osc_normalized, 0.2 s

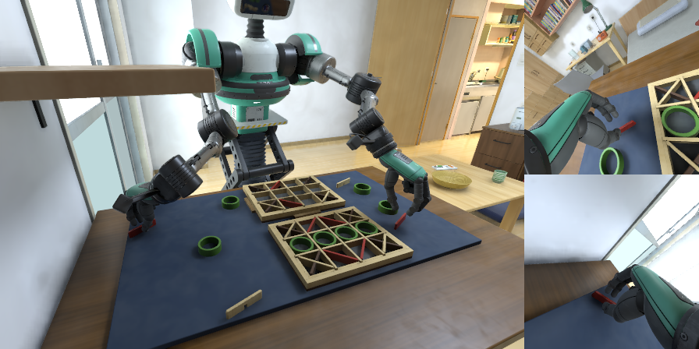R 431 -477 36, -26 -15 -95, -83 -47 30, 16, tips 15 31 125, 23 62 125, 6 62 125, -10 40 66, -21 39 60. L 682 98 62, 11 4 -99, -93 -34 -12, 20, tips 15 -30 124, 24 -64 126, 7 -64 126, -10 -40 66, -22 -39 59. Base. Camera 1019 -441 384, -83 40 -40, 44 90 -1

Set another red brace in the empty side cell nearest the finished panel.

[-0.004, -0.002, -0.028, 0.000, 0.000, 0.000, 0.86, -0.001, 0.038, 0.000, 0.000, -0.034, -0.005, 0.000, -0.032, 0.000, 0.000, 0.000, 0.000, 0.000, 0.000, 0.000, 0.000, 0.000, 0.000, 0.000, 0.000, 0.000, 0.59, 0.000, 0.000, 0.000, 0.000, 0.000, 0.000, 0.000, 0.000, 0.000, 0.000, 0.000, 0.000, 0.000, 0.000, 0.000, 0.000, 0.000, 0.000]
